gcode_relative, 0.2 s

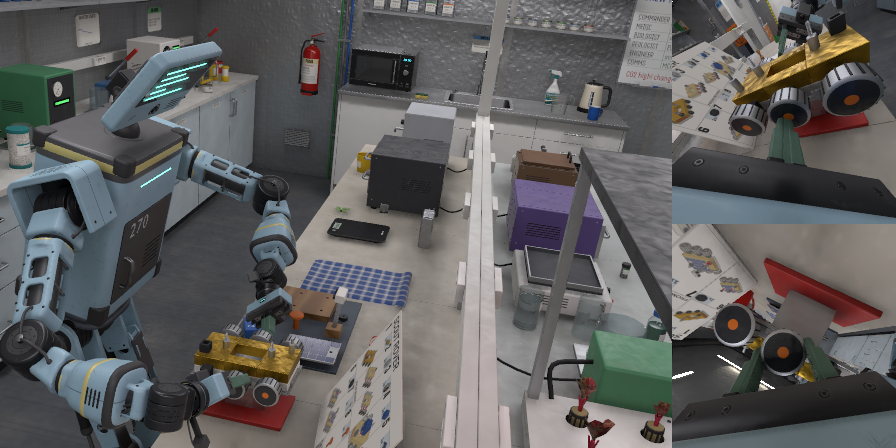R 473 -391 119, 28 90 -33, -76 0 -64, 54. L 486 -186 112, 26 -91 -33, -76 1 -64, 0. Base. Camera 846 -1487 953, -16 92 -37, 97 20 9

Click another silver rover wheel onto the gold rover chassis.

T1 G91 G1 X0.3 Y5.2 Z-0.9 A0.0 B0.0 C0.0 S44.1
T2 G91 G1 X0.6 Y-5.5 Z-0.6 A0.0 B0.0 C0.0 S0.1
